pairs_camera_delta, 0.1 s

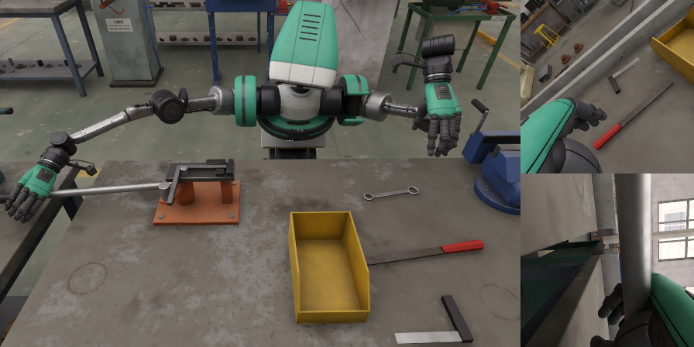R -645 113 905, -60 80 4, 40 33 -85, 21, tips 16 29 124, 21 65 125, 4 65 125, -12 65 122, -27 68 109. L 418 -90 843, 0 78 63, -2 -63 78, 96, tips 15 12 123, 21 -106 124, 4 -106 125, -13 -107 122, -28 -104 102. Camera 707, 0 -77 -64

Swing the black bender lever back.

R: position x=+10 y=+10 z=-15 rotation rx=+1.9 ry=+0.7 rz=+3.2 grip=-15 thumb thumb_x=+0 thumb_y=+9 thumb_z=-1 index index_x=+0 index_y=-1 index_z=+0 little little_x=+0 little_y=-1 little_z=+0 | L: position x=+0 y=+1 z=+0
